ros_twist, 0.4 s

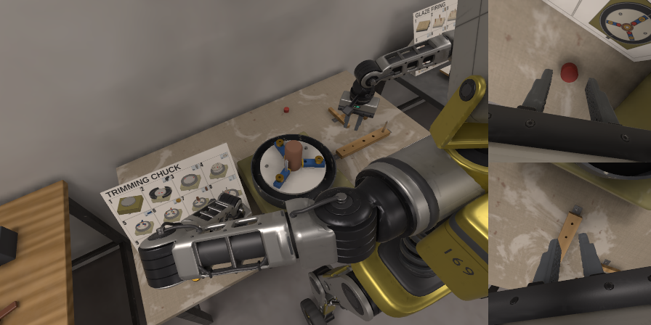R 403 -153 208, 0 0 -100, 80 60 0, 26. L 299 356 45, 0 0 -100, 27 -96 0, 46. Base. Camera -45 385 895, 57 -16 -80, -42 -90 -12

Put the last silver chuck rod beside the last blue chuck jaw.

right_twist: {linear: {x: 0.023, y: -0.221, z: -0.089}, angular: {x: 0.01, y: 0.00, z: 0.09}}
right_gripper: {position: 0.026}
left_twist: {linear: {x: 0.000, y: 0.000, z: 0.000}, angular: {x: 0.00, y: 0.00, z: 0.00}}
left_gripper: {position: 0.046}
cmd_vel: {linear: {x: 0.000, y: 0.000}, angular: {z: 0.000}}
